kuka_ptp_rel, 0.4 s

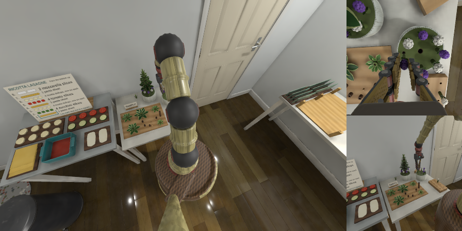R joints 44 25 29 82 0 45 -6, 477 -436 174, 0 0 -100, -62 -78 0, 15. Torso joints 243. Base. Camera 13 129 959, 27 -43 -86, -84 -54 0

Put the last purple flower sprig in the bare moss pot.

PTP_REL {A1 -0.03, A2 0.52, A3 0.20, A4 -0.22, A5 0.00, A6 -0.50, A7 0.03}
GRIP(14.5)
